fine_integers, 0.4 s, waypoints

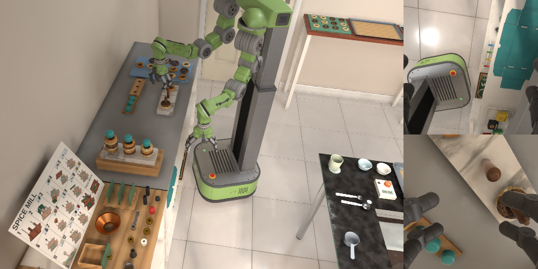R 487 -17 126, 0 1 -100, -57 82 1, 62, tips 19 -39 140, 18 39 140, -18 39 140, -18 -39 140. L 350 457 70, 0 0 -100, 97 -23 0, 126, tips 18 74 147, 18 -74 147, -18 -74 147, -18 74 147. Base. Camera 702 1594 1311, -21 -69 -70, -97 23 7
48734,-1727,12571,-9450,29959,86,6192,1889,-3890,14015,1842,3902,14008,-1842,3915,13991,-1842,-3921,13967,34998,45729,7021,24613,19509,-50,12610,1842,7400,14657,1842,-7408,14654,-1842,-7408,14654,-1842,7408,14653,0,0,0

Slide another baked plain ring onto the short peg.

52016,-16335,10795,-7074,30587,-32,6209,1892,-3867,14000,1842,3948,13963,-1842,3904,14000,-1842,-3911,13976,35010,45738,7022,24629,19521,-26,12610,1842,7401,14657,1842,-7408,14653,-1842,-7408,14653,-1842,7408,14653,1,-7,0
